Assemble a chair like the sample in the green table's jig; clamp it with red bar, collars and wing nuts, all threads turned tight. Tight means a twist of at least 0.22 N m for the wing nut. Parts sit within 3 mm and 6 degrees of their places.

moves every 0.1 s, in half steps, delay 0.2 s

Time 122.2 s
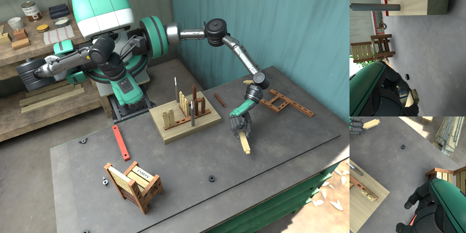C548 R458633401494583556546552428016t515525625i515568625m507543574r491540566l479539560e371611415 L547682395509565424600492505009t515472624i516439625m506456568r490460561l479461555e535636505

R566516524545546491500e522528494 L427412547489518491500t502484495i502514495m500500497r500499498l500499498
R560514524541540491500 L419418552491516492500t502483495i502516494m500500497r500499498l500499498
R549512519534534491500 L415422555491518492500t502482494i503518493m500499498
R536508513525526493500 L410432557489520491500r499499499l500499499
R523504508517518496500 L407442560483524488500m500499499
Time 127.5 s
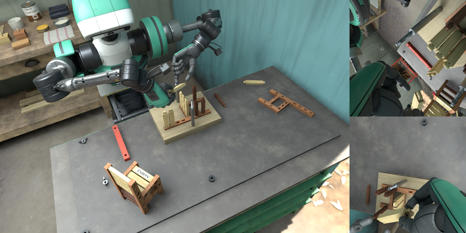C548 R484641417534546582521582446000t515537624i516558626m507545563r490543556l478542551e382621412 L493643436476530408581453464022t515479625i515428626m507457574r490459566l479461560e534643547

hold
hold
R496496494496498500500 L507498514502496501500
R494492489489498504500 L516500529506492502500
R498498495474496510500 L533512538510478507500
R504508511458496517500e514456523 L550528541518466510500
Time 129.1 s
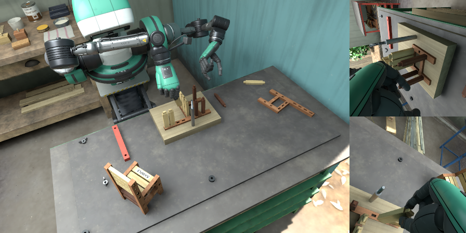C548 R485652421495599513526513404000t515537624i516558626m507545563r490543556l478542551e395602429 L530663463534567434594478526022t515479625i515428626m507457574r490460566l479461560e520663568

R502572510482488507500e522550479 L577546544510442526500
R501554503e513544480 L577544544509442526500
R500530500e506530485 L577546544508440527500
R498510499 L579546545508440527500
L580546546508442527500
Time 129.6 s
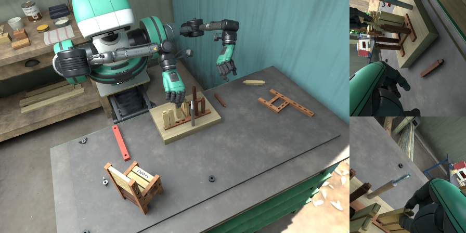C548 R486667424484598486541494409000t515537624i516558626m507545563r490543556l478542551e402611427 L550676475542583464573492568022t515479625i515428626m507457574r490460566l479461560e514665574

R499500502 L579546545509444526500
L570542539508448523500
L560534533505456519500e504490500
L543522525503468514500e504488500
L528514516503480508500
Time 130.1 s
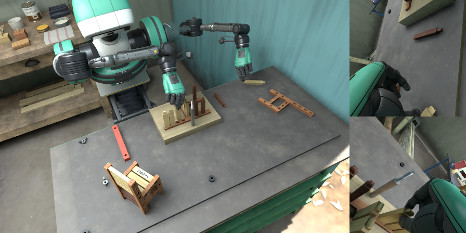C548 R486669424484598487540494409000t515537624i516558626m507545563r490543556l478542551e402613426 L570688487532594490532500595022t515479625i515428626m507457574r490460566l479461560e513664575

L512506507503490503500
hold
hold
L500498500
R498500499
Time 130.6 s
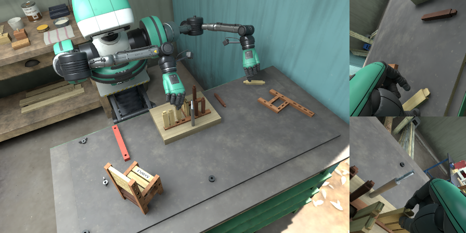C548 R486669424484598487540494409000t515537624i516558626m507545563r490543556l478542551e402613426 L576692491525597497515500599022t515479625i515428626m507457574r490460566l479461560e514662575

R494504493499504502500e500508496
R489508486499508502500e500514491
R491508490e499512493
R495502496e500508496
Re501504498
hold
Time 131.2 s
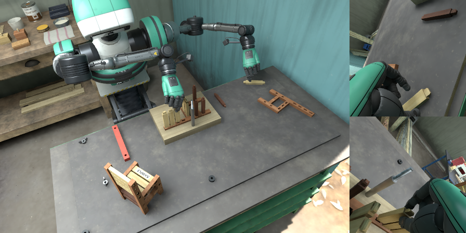C548 R484670422483598487537494407000t515537624i516558626m507545563r490543556l478542551e402615425 L576692491526597497515500599022t515479625i515428626m507457574r490460566l479461560e514662575

hold
hold
hold
hold
Re502508496
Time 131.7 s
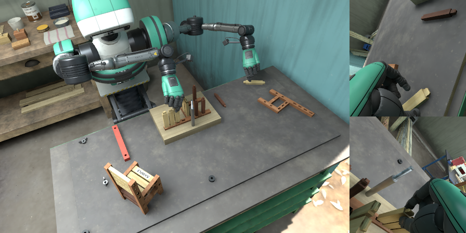C548 R484670422483598487537494407000t515537624i516558626m507545563r490543556l478542551e402615424 L576692491526597496515500599022t515479625i515428626m507457574r490460566l479461560e514662575

R499500502
R500502500e503520493
R500506500e503520493
R500510500
R500504500
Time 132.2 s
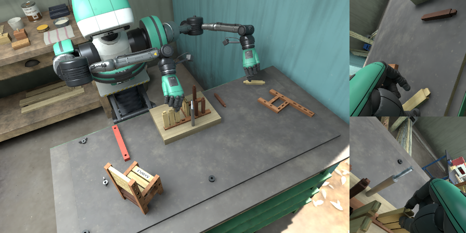C548 R484670422483598487537494407000t515537624i516558626m507545563r490543556l478542551e402617424 L576692492526597497515500599022t515479625i515428626m507457574r490460566l479461560e514662575

R497512501499500502500
R497510501
R500510500e502510496
R500508500e501518494
Rt502513496e500510496
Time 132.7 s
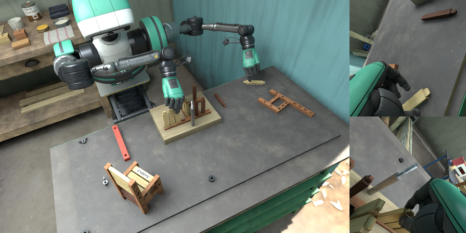C548 R484673422482597486537494407000t515537624i516558626m507545563r490543556l478542551e402619423 L576692491526597496515500599022t515479625i515428626m507457574r490460566l479461560e514663574

hold
hold
hold
R500500500
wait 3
R500500500
hold
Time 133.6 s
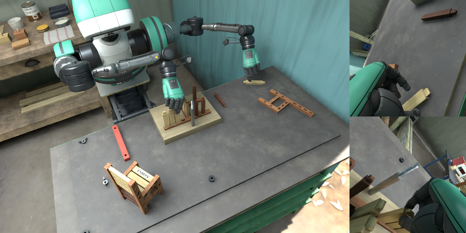C548 R484673422482597486537494407000t515537625i516558626m507545563r490543556l478542551e403621422 L576692491526597496515500599022t515479625i515428626m507457574r490460566l479461560e514663574

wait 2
Rt502509497i502490497 L500510496
Rt500503499i500497499 L499520493
Rt500499500i500501500 L501524494
Rt500499500i500501500 L499522497498502499500t500496500i500505500
Rt500498500i500502500 L500522500t500494500i500507500
R498496499t500498500i499502500 L500518500500500500500i500507500
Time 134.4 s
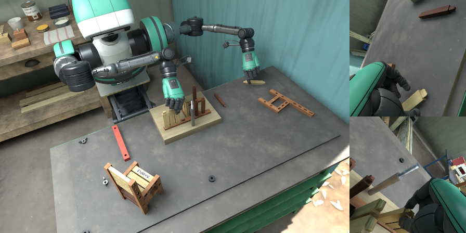C548 R484673422482597487537494407001t515536625i516559626m507545563r490543556l478542551e403621422 L576696490526597496515500599022t515479625i515428626m507457574r490460566l479461560e514663574

R498480499t500493500i499506500m500500502r500499502l500499501 L500510500t500495500i501508500
R499462497503502499500t501497500i500502500m500499505r500499504l500499503 Lt500495500i501507500
R500444491515514496500t501494500i500506500m500497506l501498506 L499504502t500495500i501508500
R499432482529526493500t500495500m499499506r500499506l500500504e493478506 Lt499498500i501509499
R499428473542534490500l500500502e490468509 Lt500494498i502511497m500500499r500500499l500500499
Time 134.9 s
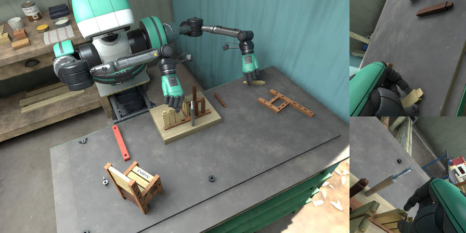C548 R484668422482598488536495407008t515531625i515564626m507544566r490542559l478541553e402620422 L576698490526597496516500599010t515471625i515436627m507457574r490460566l479461560e514664574

R500428470549538488500m500501504r500499505l500500502e490464513 Lt501487496i503517494m500500497r500500497l500500497
R498430469552540485500m500500502r500500502e489470510 Lt502480493i504521491
R498430469553540484500m500500502r500500502e492482508 L499502502i503520492m500500497r500500497l501500497
R496430468553538479500m500500502l500500502e490486502 L494488498501504498500t502479493i503521492m500500497r500500497l501499498
R496430470552534477500e490490498 L484468491500508496500t502480494m500500497l501499498
